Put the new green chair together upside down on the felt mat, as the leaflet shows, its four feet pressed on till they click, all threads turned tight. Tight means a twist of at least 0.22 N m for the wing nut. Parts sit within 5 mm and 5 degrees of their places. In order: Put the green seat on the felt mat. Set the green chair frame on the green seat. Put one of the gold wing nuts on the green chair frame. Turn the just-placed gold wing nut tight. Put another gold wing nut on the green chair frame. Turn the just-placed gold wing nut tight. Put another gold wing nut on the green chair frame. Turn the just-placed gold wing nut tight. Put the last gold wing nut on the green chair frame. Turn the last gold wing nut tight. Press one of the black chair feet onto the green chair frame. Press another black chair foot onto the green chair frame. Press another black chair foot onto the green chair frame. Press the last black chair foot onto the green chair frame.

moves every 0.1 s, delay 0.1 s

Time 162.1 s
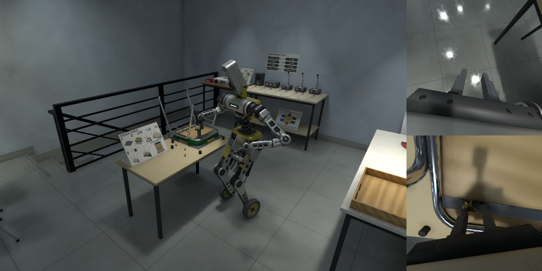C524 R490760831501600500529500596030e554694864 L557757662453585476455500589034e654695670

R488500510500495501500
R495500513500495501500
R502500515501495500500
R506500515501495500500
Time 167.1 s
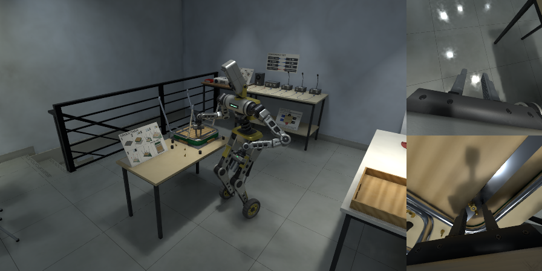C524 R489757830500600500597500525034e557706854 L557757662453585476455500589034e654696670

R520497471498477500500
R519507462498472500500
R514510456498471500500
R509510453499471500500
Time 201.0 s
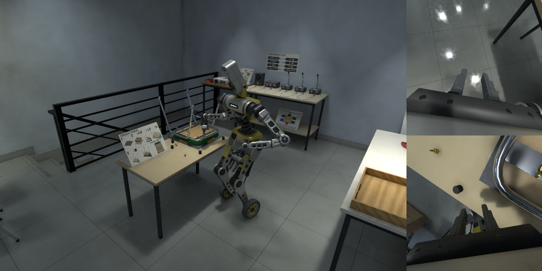C524 R503752796498592461492539592034e569709847 L555757662453585477456500590034e652696669

R488506460503470507500e449517493
R479508469505469507500e443514490
R471511476507470507500e439509488
R462513480508471507500e438505482
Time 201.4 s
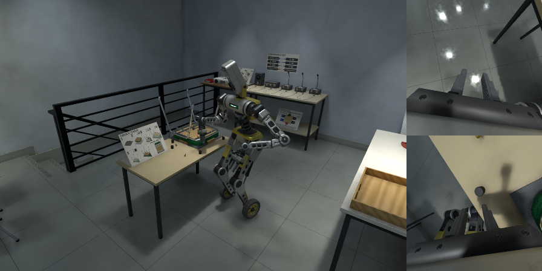C524 R498755777505594466448531580034e548716844 L555757662453585477456500590034e652696669

R455515482509472507500e439501476
R450516482511474507500e442498470
R448516483512477507500e449496464
R451515483511481506500e457493464
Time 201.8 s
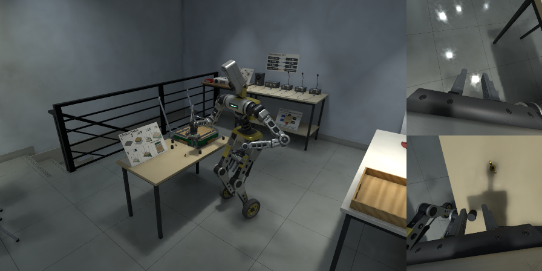C524 R479762769506598483416514553034e521716833 L555757662453585477456500590034e652696669

R458513483509484505500e461488470
R470509488506490504500e472489479
R481505493503495503500
R492503496501498501500
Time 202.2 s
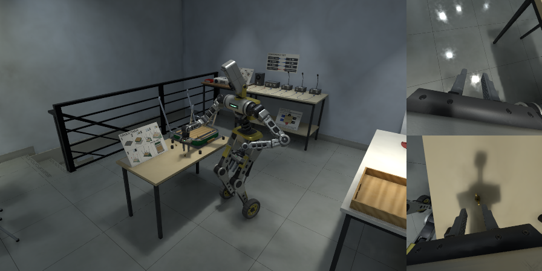C524 R461767762501600499405501532034e504712820 L555757662453585477456500590034e652696669

hold
hold
hold
R500508500500499500500
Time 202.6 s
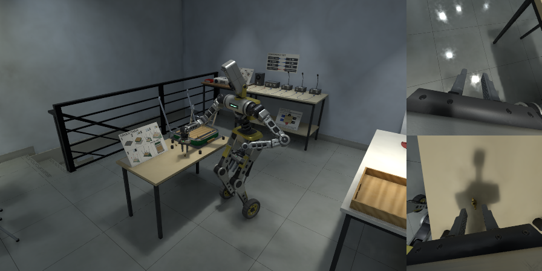C524 R459768761500600500405500531034e503712818 L555757662453585477456500590034e652696669

R500516500500498500500
R500518499500498500500
R500516499
R500514500
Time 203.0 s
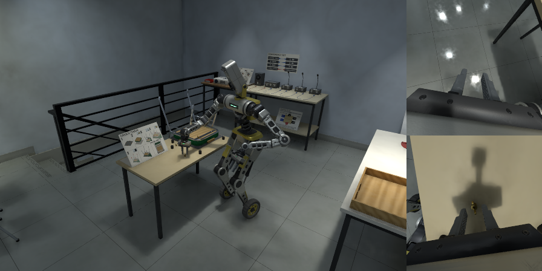C524 R458774761500600500404500528034e503712817 L555757662453585477456500590034e652696669

R500512501
R500507500
hold
R500500500
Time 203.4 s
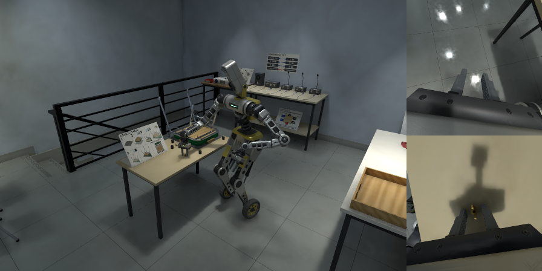C524 R458779761500600500404500528034e504713816 L555757662453585477456500590034e652696669

R500500500500500500466
hold
hold
hold
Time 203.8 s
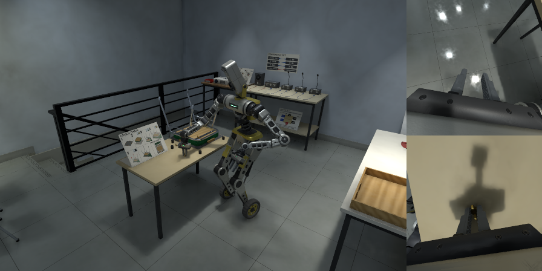C524 R458779761500600500404500528014e504713816 L555757662453585477456500590034e652696669

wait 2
R502488499499500500500
R505477497498500499500
R515478490497499495500
R527484481495499490500e505504495
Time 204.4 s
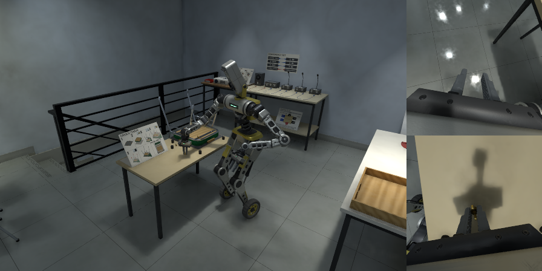C524 R460772760502600498404502528014e503712818 L555757662453585477456500590034e652696669

R536487475492499487500e509508492
R542488472490498485500e511509492
R549485470489497482500
R553481468487497481500
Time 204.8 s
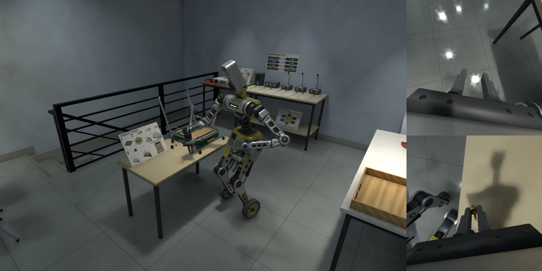C524 R477766748522596486406525524014e507715815 L555757662453585477456500590034e652696669

R555477470485496480500
R555472473484495479500e519511492
R553466477482493479500e515508499
R550460482479492480500e512505505
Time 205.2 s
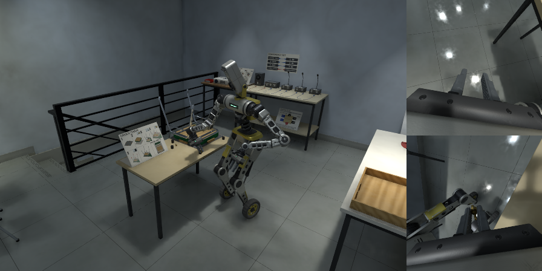C524 R502755736552579468418557508014e514719812 L555757662453585477456500590034e652696669

R545454490476492481500
R540451497474492483500e513503515
R532452507471492487500e514501522
R525454517469493491500e521502523
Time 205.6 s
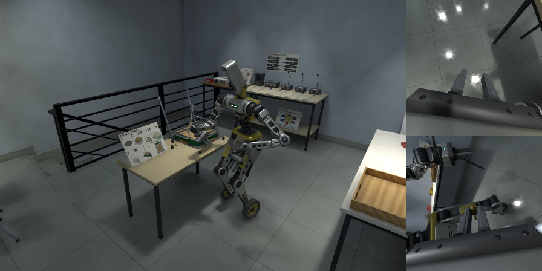C524 R523732734576543451438572468014e522722819 L555757662453585477456500590034e652696669

R518459526468495497500e527501527
R513466534469498504500e530498532
R508475540471500511500e534493536
R505484543473502517500e537489538
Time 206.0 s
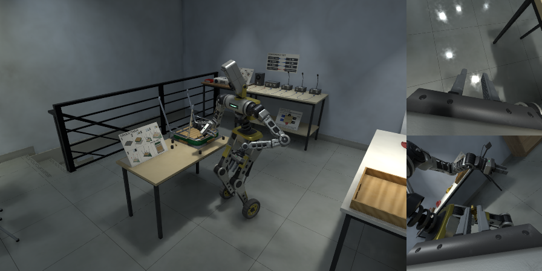C524 R529717745578522441439551439014e531722829 L555757662453585477456500590034e652696669

R501494545478505522500e540484538
R498502546484507526500e543481535
R493509546491508529500e543478530
R487516546499509531500e543476524
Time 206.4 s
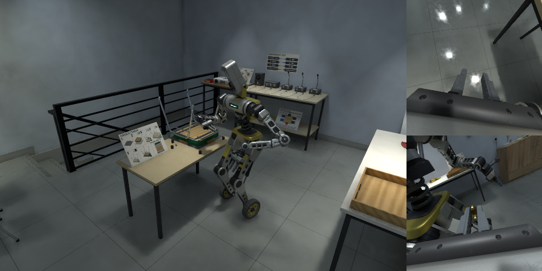C524 R528715765563527427423507436014e549715845 L555757662453585477456500590034e652696669

R481523549506511529500e541476517
R477528551512512526500
R476531553516512522500
R476531556519512518500e527485502
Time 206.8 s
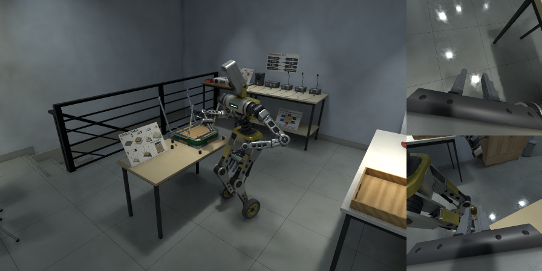C524 R520725787533556424417480449014e567705853 L555757662453585477456500590034e652696669

R479530559521512514500e523490497
R484529560521511510500e520490498
R489527562521511507500
R493525564521511505500e516493495
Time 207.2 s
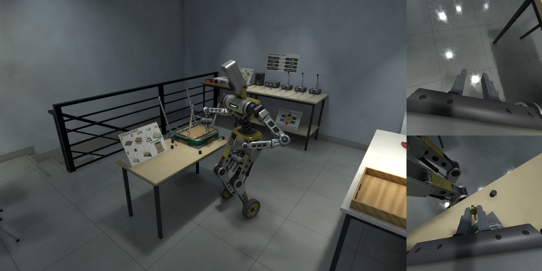C524 R512738812509580440413477457014e578699853 L555757662453585477456500590034e652696669

R498523564521512503500e515499489
R504520564521511501500e514498491
R510517565521510500500e513496493
R515515565520510499500e511502488
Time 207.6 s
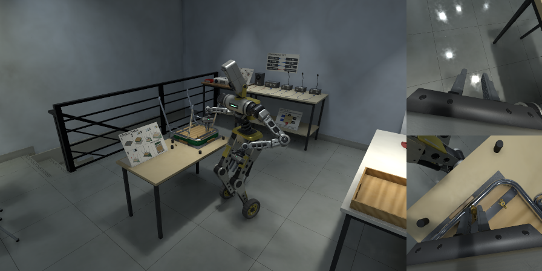C524 R512747840498594466407486467014e584697850 L555757662453585477456500590034e652696669

R519512562519510497500e511503488
R521509556518509497500e507505488
R518506543514507497500e505504491
R514503529509505497500e503500496
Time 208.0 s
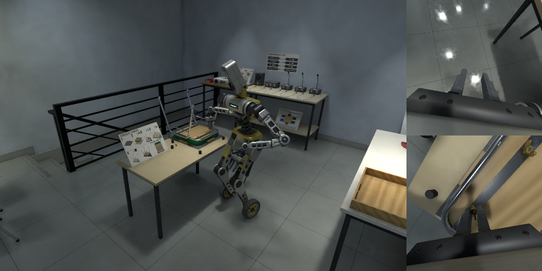C524 R520751865498600492403496478014e589698845 L555757662453585477456500590034e652696669

R509501519506503498500
R506501511504501499500
R503501505
hold
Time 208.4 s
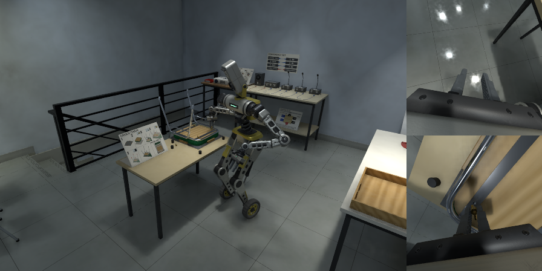C524 R524752872500600500402500481014e590697844 L555757662453585477456500590034e652696669

hold
R499500500
R499501500
R499509500
R498516501
R498516501
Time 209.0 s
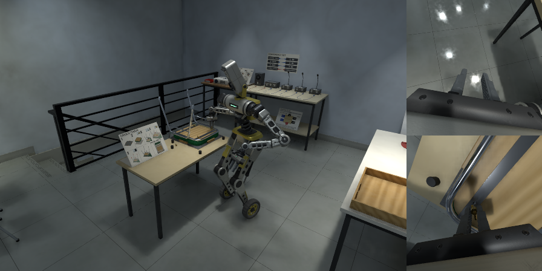C524 R524754872500600500402500481014e590697844 L555757662453585477456500590034e652696669

R499513500
R500511500
R500510500
R500506500
